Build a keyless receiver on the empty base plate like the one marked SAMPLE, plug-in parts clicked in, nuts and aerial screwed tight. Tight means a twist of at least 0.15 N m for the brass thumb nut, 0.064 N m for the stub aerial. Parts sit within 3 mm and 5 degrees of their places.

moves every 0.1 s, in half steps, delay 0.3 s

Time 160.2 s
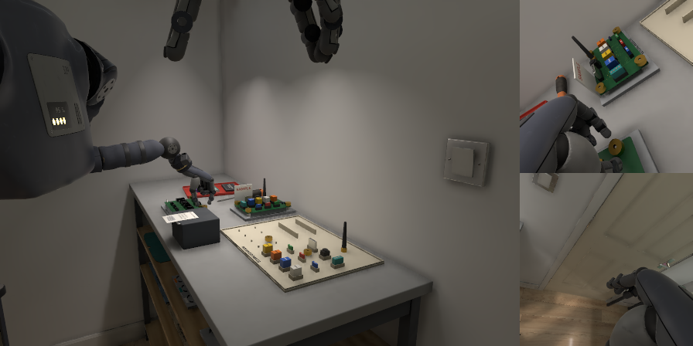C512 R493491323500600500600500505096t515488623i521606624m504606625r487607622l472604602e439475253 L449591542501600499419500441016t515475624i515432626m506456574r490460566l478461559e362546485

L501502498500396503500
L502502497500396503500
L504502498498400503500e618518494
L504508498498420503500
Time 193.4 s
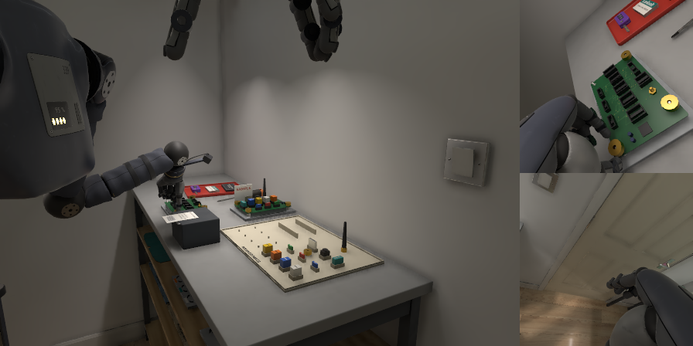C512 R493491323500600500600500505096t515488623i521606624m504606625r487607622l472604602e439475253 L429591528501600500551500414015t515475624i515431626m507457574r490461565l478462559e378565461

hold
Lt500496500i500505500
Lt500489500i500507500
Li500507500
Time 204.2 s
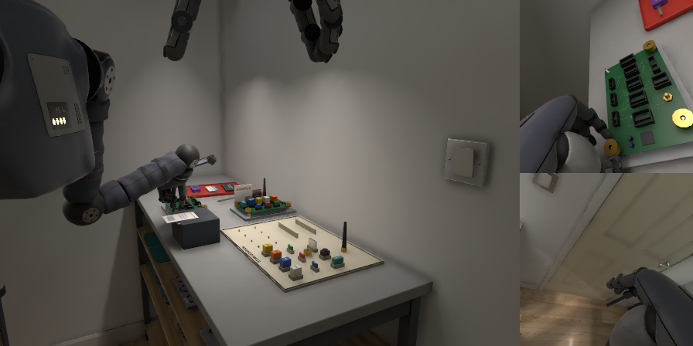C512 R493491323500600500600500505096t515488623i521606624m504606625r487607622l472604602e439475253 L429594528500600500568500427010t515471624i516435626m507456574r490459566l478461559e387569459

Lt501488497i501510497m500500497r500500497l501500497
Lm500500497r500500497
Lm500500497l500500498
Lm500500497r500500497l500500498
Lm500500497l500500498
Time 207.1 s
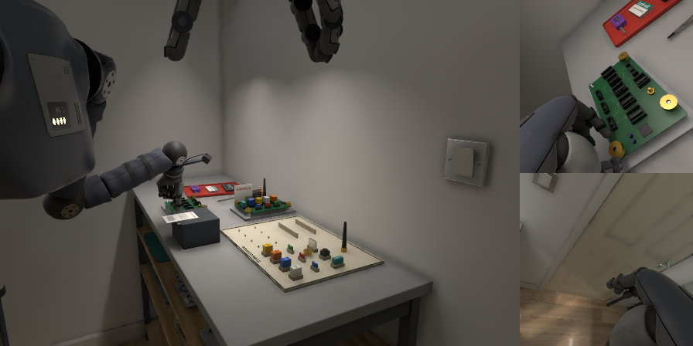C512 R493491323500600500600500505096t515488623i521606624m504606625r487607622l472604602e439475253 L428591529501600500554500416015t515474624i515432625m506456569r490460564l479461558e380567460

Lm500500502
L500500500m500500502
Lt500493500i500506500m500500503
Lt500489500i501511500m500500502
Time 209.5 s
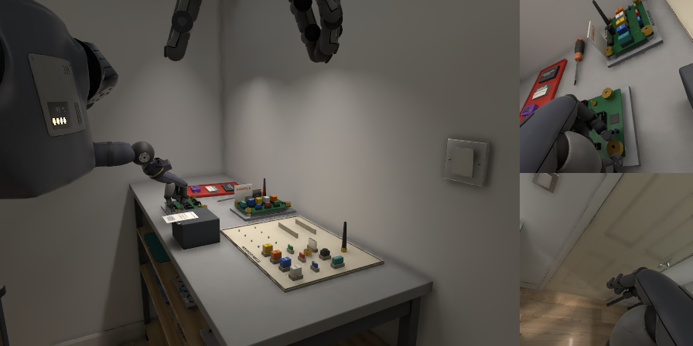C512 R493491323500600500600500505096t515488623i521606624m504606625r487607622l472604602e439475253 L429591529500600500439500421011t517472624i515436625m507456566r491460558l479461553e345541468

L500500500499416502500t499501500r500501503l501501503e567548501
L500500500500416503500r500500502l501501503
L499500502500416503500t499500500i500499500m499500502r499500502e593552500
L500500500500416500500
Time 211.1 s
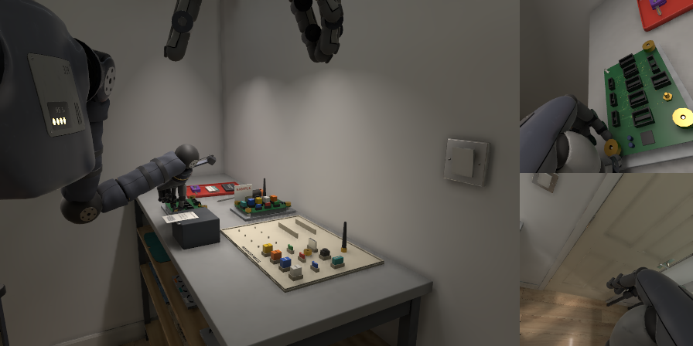C512 R493491323500600500600500505096t515488623i521606624m504606625r487607622l472604602e439475253 L429594528500600500567500426008t515470625i515438626m506457574r490460566l479461559e385568460

L499500502500520500500i501508497m500500497r500500497
L500500503500560500500t501487496i501508497m500500497r500500497l501499497
L500500503500590500500m500500497r500500497e389458504
L499498502500602500500i501508498m500500497r500500497l500500498
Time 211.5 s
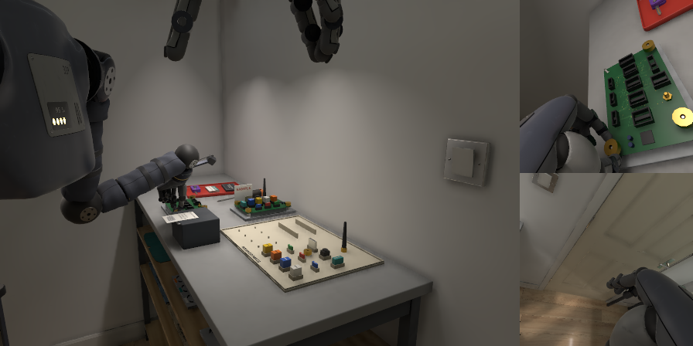C512 R493491323500600500600500505096t515488623i521606624m504606625r487607622l472604602e439475253 L429594528500600500563500422007t515470624i516439624m506456571r490460563l479461557e383567460

L499498502500604497500m500500497r500500497l500500498
L500500503500604497500m500500497l500500498e386408531
L502500501501604498500m500500497r500499498l500499498
L500498500501604498500
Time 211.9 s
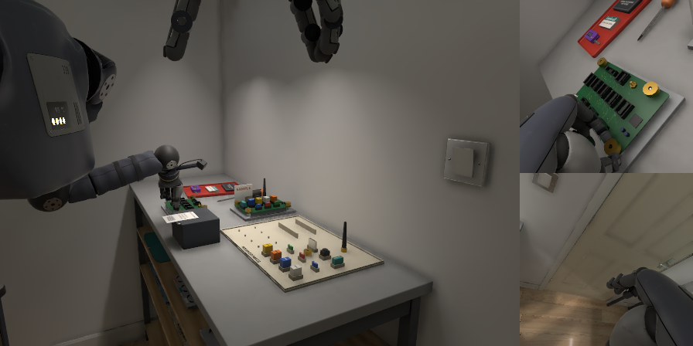C512 R493491323500600500600500505096t515488623i521606624m504606625r487607622l472604602e439475253 L429594528499600499496499400007t516469624i516439624m506456568r490460560l479460554e359556462

L500498500500584497500t500493499i501505499
L500498500500542497500t499500500i500501500m500500501r500501501l500501501
L500492500498506499500t500502500i500499500e499504494
L500486500500482500500t500503500i500498500e515550461
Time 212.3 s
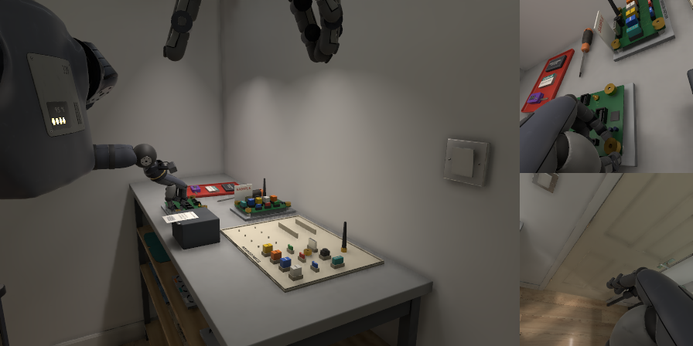C512 R493491323500600500600500505096t515488623i521606624m504606625r487607622l472604602e439475253 L429594529499600500431500428007t516469624i515438625m507456565r490459558l478459552e341532475

L500484500500458500500t500503500m500500501e535586437
L500492500500436500500i500498500m500500501r500500501e559602429
L501498498500422500500t499502500i499497500m500499503r500500503l500500502e567588448
L501500498500416500500t499502500m500499504r500500503e572572472
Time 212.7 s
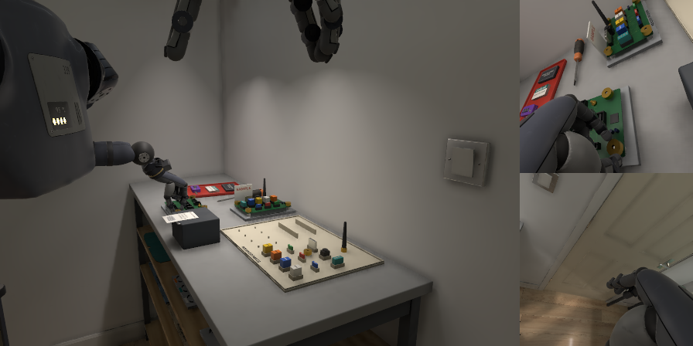C512 R493491323500600500600500505096t515488623i521606624m504606625r487607622l472604602e439475253 L429591529500600500439500421011t516472624i516436625m507456566r490460559l478460553e345540468

L500502500499414502500i500498500l500499504e568552499
L500500500500416503500i500499500r500500502l500500503e576546510
L500498503502416501500m500500502r500500502
L499500502502416501500r500500502l500500501e599546502
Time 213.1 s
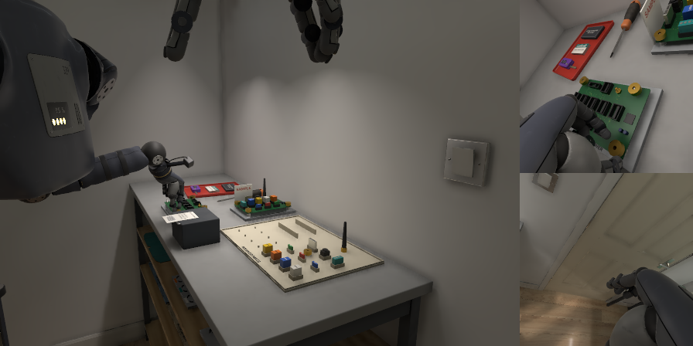C512 R493491323500600500600500505096t515488623i521606624m504606625r487607622l472604602e439475253 L429591528501600499496499400015t515474624i515433625m507455570r490461562l478460556e359556461

L500506500500424503500m500500502r500500502l501500501
L502514501499444502500r500499502l501501502
L500516500499466502500m499500502
L500508500500484503500
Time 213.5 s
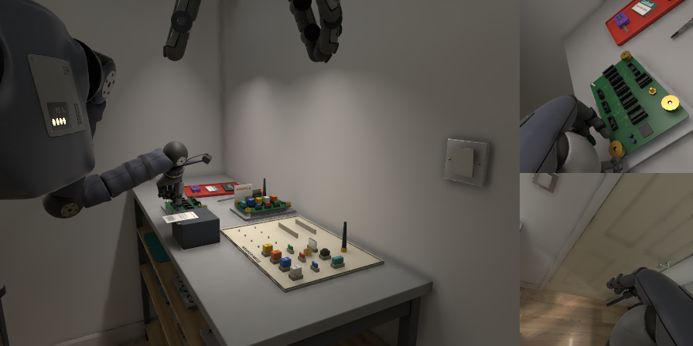C512 R493491323500600500600500505096t515488623i521606624m504606625r487607622l472604602e439475253 L428592529501600500555500416016t515474624i515432625m507456572r490461564l478460558e379566461

L500502500m500501501
L500500500500500500500m500501501
L500500500t499493500i500506500
Lt500489500i501511500
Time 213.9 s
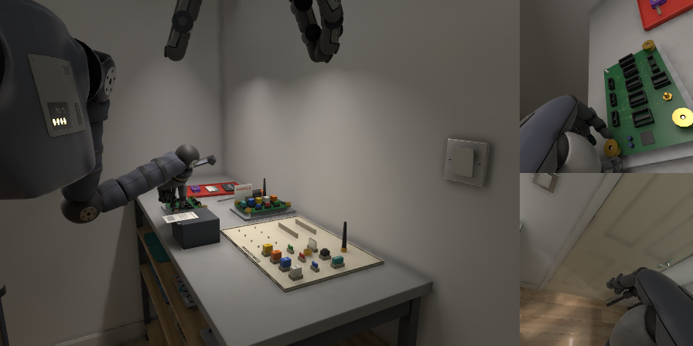C512 R493491323500600500600500505096t515488623i521606624m504606625r487607622l472604602e439475253 L428594529500600500568500426015t515474624i515432625m506456574r491460566l479461560e385568461

Lt500498500i500503500
Lt501497499i501502499m500500499r499500499l500500499
Lt501492497i501505497m500500497r500500497l500500497
Lt501489496i501508497l501500497
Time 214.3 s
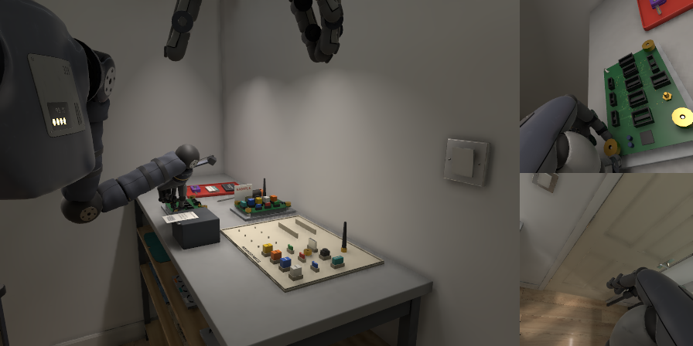C512 R493491323500600500600500505096t515488623i521606624m504606625r487607622l472604602e439475253 L429594528500600500567500426008t515470625i515438626m506457574r491460566l479461560e385568461

Lm500500497r500500497
Lt501487497i501509498m500500497r500500497l501499497
Lm500500497
Lm500500497r500500497l500500498
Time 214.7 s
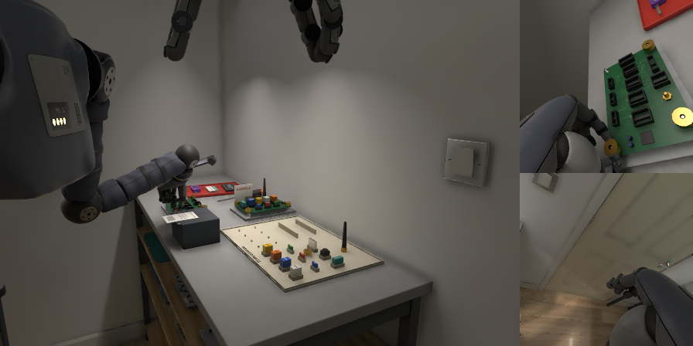C512 R493491323500600500600500505096t515488623i521606624m504606625r487607622l472604602e439475253 L429594528500600500567500426007t515470624i516439624m506457571r490460563l479461557e385568461

Lm500500497r500500497l500500498
L499500502500506500500
L499500502500518500500m500500497r499499498l500499498
L499500502500528500500e462488501
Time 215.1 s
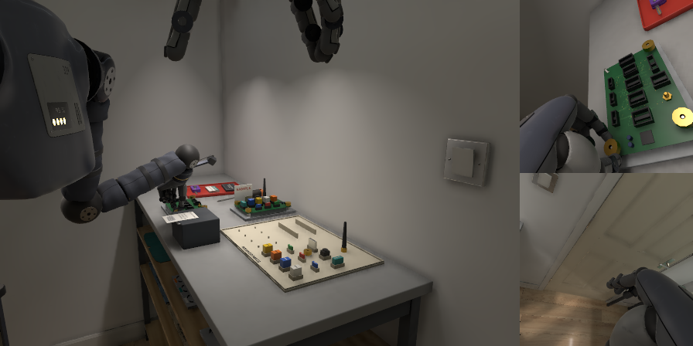C512 R493491323500600500600500505096t515488623i521606624m504606625r487607622l472604602e439475253 L429594528500600500567500426007t515470624i516439625m506456568r491460559l479461554e385568461

L499500502501532498500
L499500502501532498500m500499498r500499499l500499499
L499500502500532500500
L499500502500544500500
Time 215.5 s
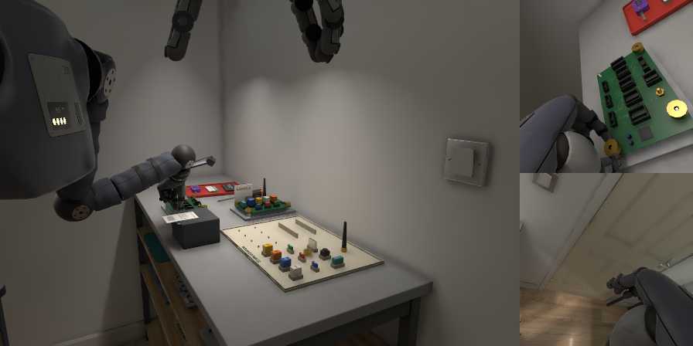C512 R493491323500600500600500505096t515488623i521606624m504606625r487607622l472604602e439475253 L429594528500600500553500415007t515470624i516439625m506456565r490459557l479460552e378566461

L499500502498570499500t500487496r500498499l500499499e416456509
L499500502498588499500
L499500502501594498500e395420526
L500500500501596498500
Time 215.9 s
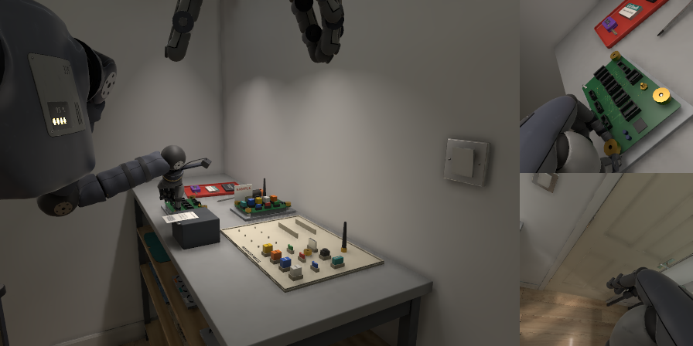C512 R493491323500600500600500505096t515488623i521606624m504606625r487607622l472604602e439475253 L429594529500600500519500402008t515470624i516439625m506455563r490458556l478458551e366560461

L500500500498596499500e421406541
L500498500498576499500t500494498i501505498e456440522
L499498502500538497500t500500501i500501500e486484499
Lt500502500i500499500
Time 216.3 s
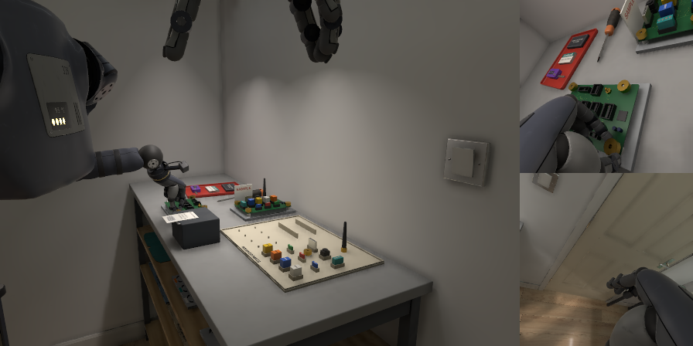C512 R493491323500600500600500505096t515488623i521606624m504606625r487607622l472604602e439475253 L429594529499600500449499414007t516469624i515438625m506455563r490457556l478458551e346542469

L498498499501502498500t500503500i500498500
L498498499t500504500i500497500
hold
Li500498500m500500501
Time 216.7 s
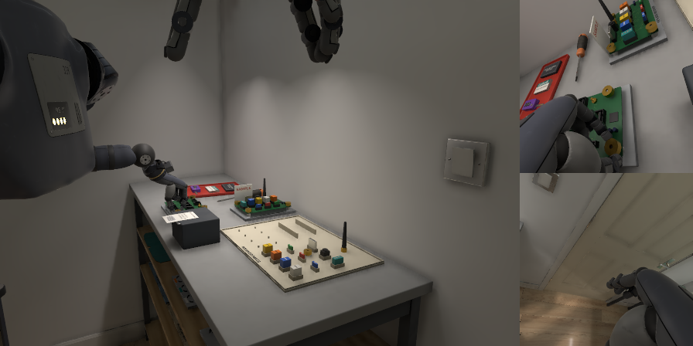C512 R493491323500600500600500505096t515488623i521606624m504606625r487607622l472604602e439475253 L429594529500600500436500424011t516472624i515436625m506455563r490457556l478458551e344540469

Lt500501500i500498500m500501505r500501502l500501501
Lt499500500m500500506r500502506l501502505
Lm500500503r500502504l500502504
L500496500500492500500i499498501m500500502l500501502
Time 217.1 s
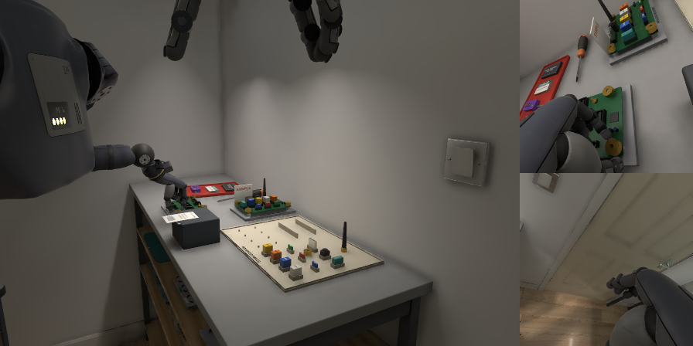C512 R493491323500600500600500505096t515488623i521606624m504606625r487607622l472604602e439475253 L429593529501600500435500424015t516475625i515434625m506455564r490457556l478458551e344539468

L500488500500478500500m500500502r500500502l500500502
L502486501499456502500i500499500r500501503
L502492501499428502500m500500502r500502503
L500498500500408500500m500500502r500501503l500500502e582582464
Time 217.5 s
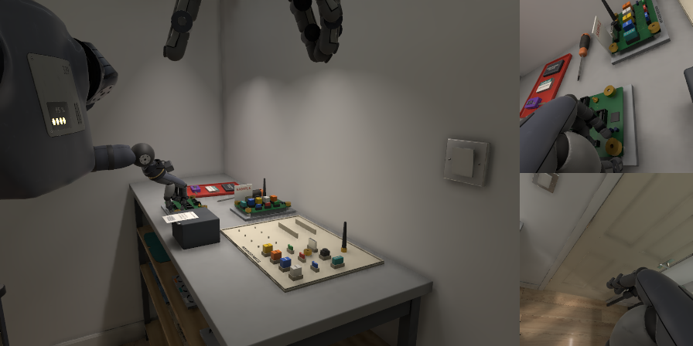C512 R493491323500600500600500505096t515488623i521606624m504606625r487607622l472604602e439475253 L428593529501600500439500421016t515475625i515432626m506456569r490459560l478460555e344540468

L501500498500402500500m500500502e581560496
L500500500500400503500m500500502e590552510
L499500502500400503500m500500502r500499502l501501502
L500504500499412502500
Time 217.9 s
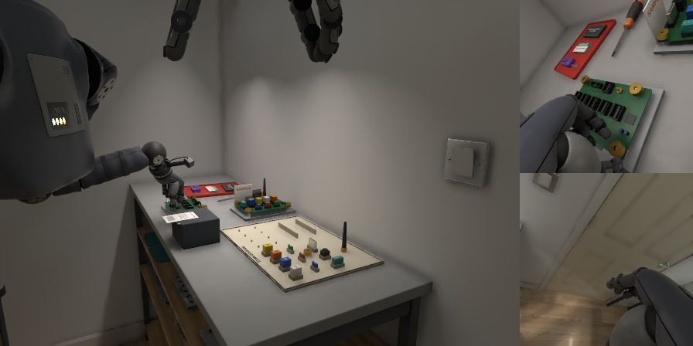C512 R493491323500600500600500505096t515488623i521606624m504606625r487607622l472604602e439475253 L428591529501600499491500400016t515475625i515431625m507456571r490461564l478460557e356554461

L501514498499436502500m500500502e574528501
L501516498500462503500
hold
L499502502500498500500
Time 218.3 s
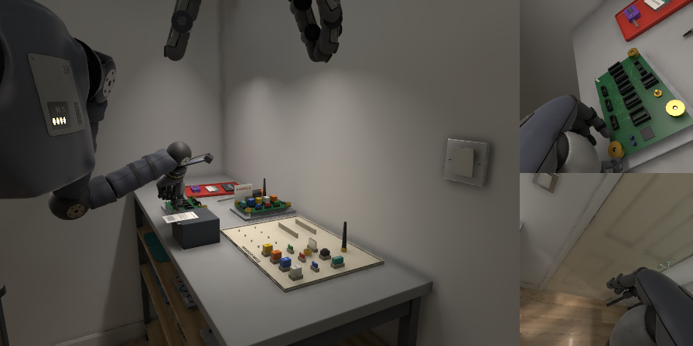C512 R493491323500600500600500505096t515488623i521606624m504606625r487607622l472604602e439475253 L428593529501600500560499420016t515475625i515431625m507456573r490460566l479461559e381566461

hold
Lt500491500i500507500
Lt500495500i500506500
Lt500494499i500505499m500500499r500500499l500500499
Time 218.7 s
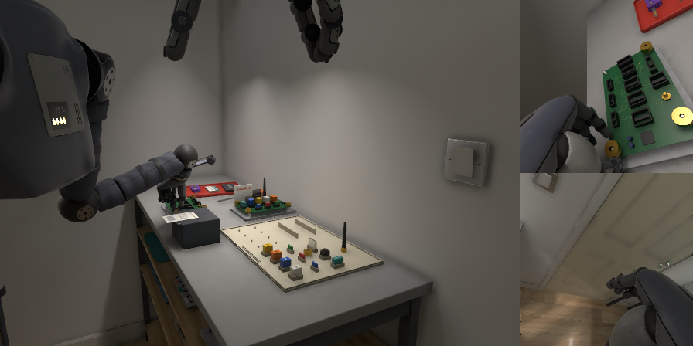C512 R493491323500600500600500505096t515488623i521606624m504606625r487607622l472604602e439475253 L428594529500600500565500424016t515475625i515431625m507456574r490460566l479461559e383567461

Lt501491497i501506498m500500497r500500497l500500497
Lt501488496i501508497l501500497
Lm500500497r500500497
L499500502500516500500t501485496i501509497m500500497r500500497l501499498
L499500502500552500500m500500497l500500498
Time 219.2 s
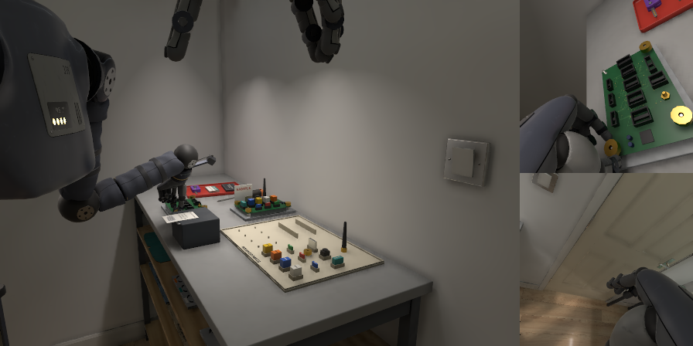C512 R493491323500600500600500505096t515488623i521606624m504606625r487607622l472604602e439475253 L429594528500600500565500424009t515471625i516438625m507456573r490460565l479461558e383567461

L499498502500580500500m500500497r500500497l500500498e400462502
L499498502501590498500m500500497r500500497l500500498
L499498502501592498500t500487496m500500497l500499498
L500498503501592498500m500500497r500499497l500499498e396420524
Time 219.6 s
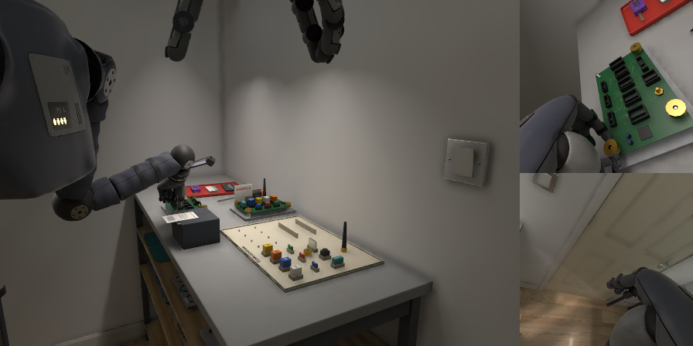C512 R493491323500600500600500505096t515488623i521606624m504606625r487607622l472604602e439475253 L429594528500600500551500414008t515470624i516439624m507456569r490460562l479460555e377565461

L500498503501592498500
L500498500498592499500i502510497m500500497l500499499e421404545
L500498500500574497500t499493499i501505499m500500499e453434529
L499496502500538497500t499500500i500501500m500500501r500500501l500500501e482478504
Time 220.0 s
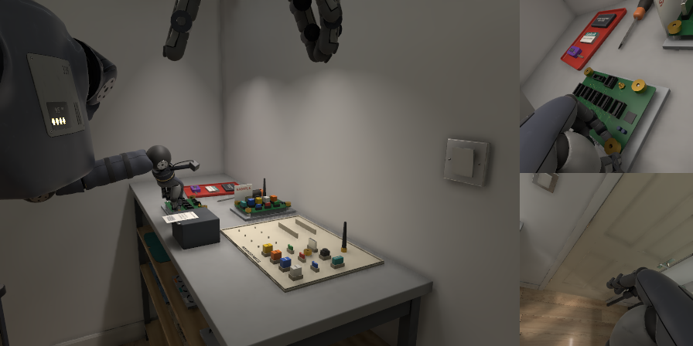C512 R493491323500600500600500505096t515488623i521606624m504606625r487607622l472604602e439475253 L429594529499600500476500403007t516469624i515438624m507456565r491459558l479460552e350547466

L500496500501512498500t500502500i500499500
Lt500503500i500498500
Lt500503500
hold
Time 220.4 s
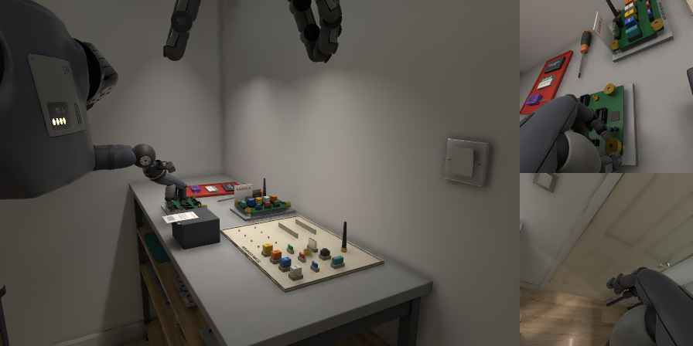C512 R493491323500600500600500505096t515488623i521606624m504606625r487607622l472604602e439475253 L428594529500600500439500421008t516469624i516437625m507456564r491459557l478459552e344539470

Lt500503500i500499500m500501503r500500502l501501502
Li500498500m500502504r500501504l501502503
L500496500500492500500t499502500i499498500m500502504r500501504l501502503e510518487
L500488500500478500500i499498500m500501504r499500504l500501503e522540471
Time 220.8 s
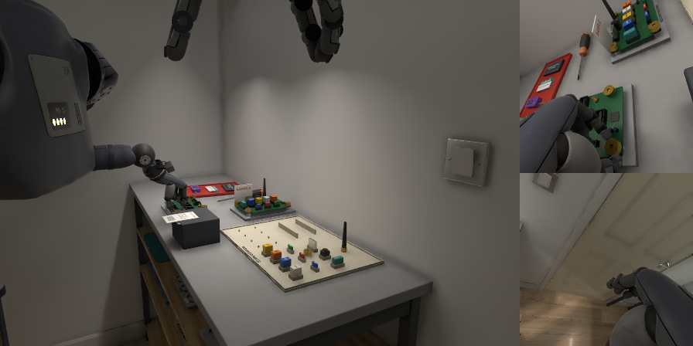C512 R493491323500600500600500505096t515488623i521606624m504606625r487607622l472604602e439475253 L429593529500600500438500422012t516473624i516435625m507456565r491459558l478459553e344539469

L500486500500456500500r499499503e539558462
L500492500499430502500m499500502r500500502l500500502e559568465
L500498500499410502500m499499502r500500502e581574473
L502500501500404500500l500500501e590568488
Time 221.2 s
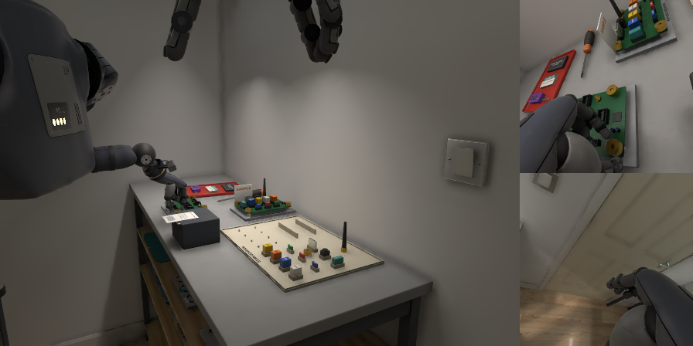C512 R493491323500600500600500505096t515488623i521606624m504606625r487607622l472604602e439475253 L429592529500600500444500417014t515475624i515433625m507458570r490460563l479462556e346543466

L502500501500402500500l500499501
L499500502500402503500m500499501e613556500
L498504499500414503500m500499501
L501512498499438502500
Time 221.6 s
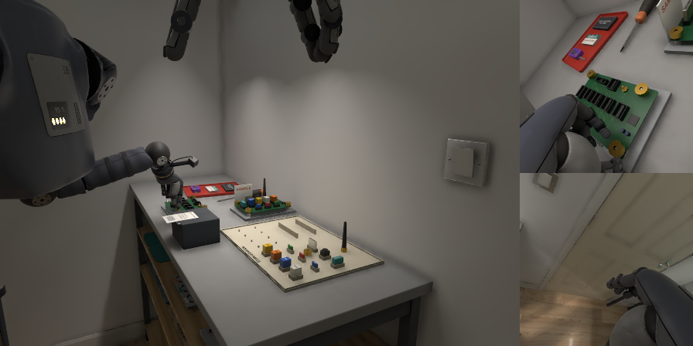C512 R493491323500600500600500505096t515488623i521606624m504606625r487607622l472604602e439475253 L429591529501600500511500401015t515475624i515432625m506458572r490460565l479462559e368562460

L501516498499464502500m500499501
hold
L499502502500496500500
hold
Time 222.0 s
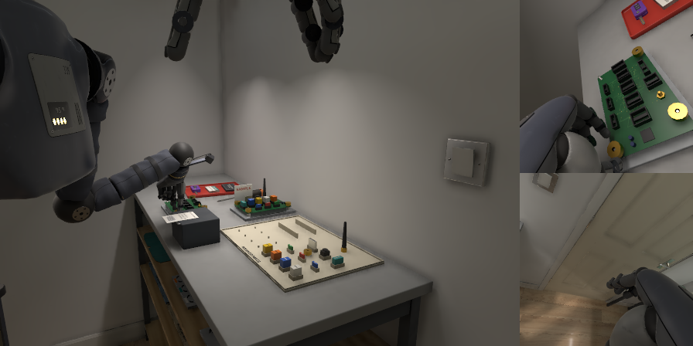C512 R493491323500600500600500505096t515488623i521606624m504606625r487607622l472604602e439475253 L429593529501600500562499422015t515475624i515432625m506457573r490459566l479461559e384568459

L500500500t500493500i501506500
Lt500489500i501511500
Lt500492500i501509500
Lt500498499i500500499
